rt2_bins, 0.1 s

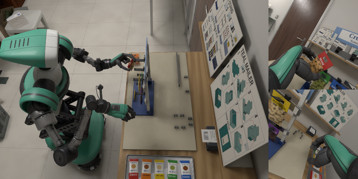R 545 -256 1033, 26 0 -97, 97 0 26, 30, tips 15 24 125, 23 69 125, 7 69 125, -10 40 66, -21 39 59. L 544 132 1001, 87 -46 -14, -48 -77 -41, 51, tips 14 -6 124, 24 -72 126, 6 -72 125, -10 -43 56, -22 -42 51. Base. Camera 684 -817 2079, -9 57 -82, 100 4 -7

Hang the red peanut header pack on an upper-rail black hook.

0 128 128 128 128 128 128 176 128 128 128 128 128 128 128 128 128 128 128 128 128 128 128 127 124 132 119 129 139 158 128 128 128 128 128 128 128 128 128 128 128 128 128 128 128 128 128 128
